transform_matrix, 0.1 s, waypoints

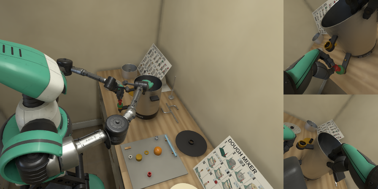R 563 279 259, 15 21 -97, 53 81 26, 0, tips 15 40 124, 23 53 125, 6 52 125, -10 43 56, -22 42 51. L 416 352 179, 0 1 -100, -59 -81 -1, 2, tips 16 -39 123, 23 -56 125, 7 -57 124, -10 -42 60, -21 -40 54. Base. Camera 215 -615 1034, 27 72 -64, 95 -30 6
right matrix: -0.837 0.526 0.147 0.563 0.547 0.811 0.209 0.279 -0.010 0.255 -0.967 0.259; gripper: 0.000; thumb: 0.015 0.040 0.124; index: 0.023 0.053 0.125; middle: 0.006 0.052 0.125; ring: -0.010 0.043 0.056; little: -0.022 0.042 0.051
left matrix: 0.810 -0.586 -0.004 0.416 -0.586 -0.810 0.011 0.352 -0.010 -0.006 -1.000 0.179; gripper: 0.002; thumb: 0.016 -0.039 0.123; index: 0.023 -0.056 0.125; middle: 0.007 -0.057 0.124; ring: -0.010 -0.042 0.060; little: -0.021 -0.040 0.054
base: 0.000 0.000 0.000

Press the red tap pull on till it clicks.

right matrix: -0.832 0.534 0.150 0.562 0.555 0.808 0.201 0.278 -0.014 0.250 -0.968 0.259; gripper: 0.001; thumb: 0.017 0.060 0.116; index: 0.021 0.044 0.121; middle: 0.005 0.041 0.119; ring: -0.011 0.043 0.056; little: -0.021 0.041 0.052
left matrix: 0.811 -0.585 -0.005 0.416 -0.585 -0.811 0.005 0.352 -0.007 -0.001 -1.000 0.173; gripper: 0.041; thumb: 0.016 -0.019 0.124; index: 0.024 -0.074 0.125; middle: 0.007 -0.075 0.126; ring: -0.010 -0.041 0.063; little: -0.022 -0.039 0.056
